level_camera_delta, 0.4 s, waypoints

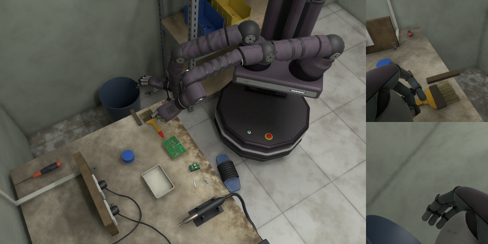R -260 1601 1278, -78 61 12, -61 -79 9, 62, tips 15 3 140, 21 80 141, 4 81 141, -12 81 136, -27 83 121. L -101 1260 867, -25 89 37, 84 0 55, 27, tips 15 -11 122, 15 -73 123, 7 -35 80, -9 -32 70, -22 -32 63. Camera 1965, 0 84 54, 100 0 0

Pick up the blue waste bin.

R465574507500500499501t500500500i500499499m500500500r500500500l500500500 L480525446502466508501t500500500i500500500m500500500r500500500l500500500
